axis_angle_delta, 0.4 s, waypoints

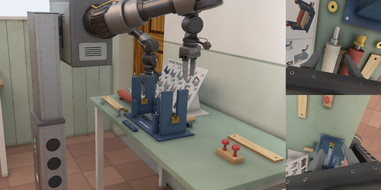R 418 -331 316, 0 1 -100, -90 -44 -1, 54. L 535 204 86, 0 0 -100, -100 3 0, 66. Base. Camera -383 -1375 582, 47 84 -27, 88 -48 3

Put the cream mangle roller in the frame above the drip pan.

right position: 0.0 0.0 0.0
left position: 0.5 10.0 -1.3; rotation: -0.08 -0.48 0.88 0.1
base: 0.0 0.0 0.0
